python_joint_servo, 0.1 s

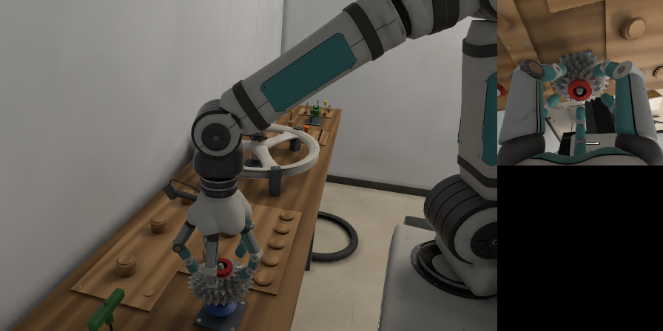R joints -23 3 122 0 54 171, 438 163 119, 0 0 -100, -84 -54 0, 77, tips 0 -47 146, 43 -14 146, 28 37 146, -26 38 147, -44 -13 146. Torso joints 565. Camera 200 604 553, 35 -83 -44, -91 -40 2
arm.servo_j([-0.407, 0.059, 2.135, -0.003, 0.947, 2.979])
arm.gripper.move(0.077)
arm.move_thumb(0.000, -0.047, 0.146)
arm.move_index(0.043, -0.014, 0.146)
arm.move_middle(0.028, 0.037, 0.146)
arm.move_ring(-0.026, 0.038, 0.147)
arm.move_little(-0.044, -0.013, 0.146)
torso.move(0.565)

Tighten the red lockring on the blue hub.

arm.servo_j([-0.407, 0.059, 2.133, -0.003, 0.949, 2.980])
arm.gripper.move(0.081)
arm.move_thumb(0.000, -0.049, 0.146)
arm.move_index(0.046, -0.015, 0.146)
arm.move_middle(0.029, 0.039, 0.147)
arm.move_ring(-0.029, 0.039, 0.147)
arm.move_little(-0.047, -0.015, 0.147)
